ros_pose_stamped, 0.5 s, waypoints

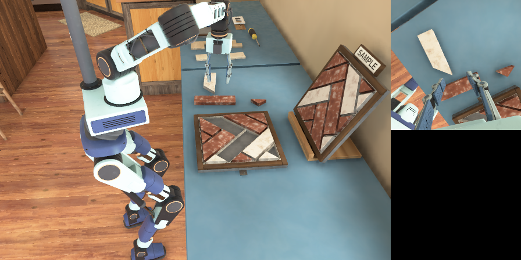R 427 1 945, -1 -1 -100, 85 -52 0, 64. Base. Camera -28 -1061 1609, 24 74 -63, 94 -33 -3
pose: {position: {x: 0.4269, y: 0.0014, z: 0.9450}, orientation: {x: 0.872, y: 0.490, z: -0.005, w: 0.003}}
gripper: {position: 0.0642}
base: {forward: 0.0000, left: 0.0000, turn_left: 0.000}

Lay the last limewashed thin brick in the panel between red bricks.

pose: {position: {x: 0.4277, y: 0.0982, z: 0.9266}, orientation: {x: 0.841, y: 0.541, z: -0.001, w: 0.001}}
base: {forward: 0.0001, left: 0.0002, turn_left: 0.000}
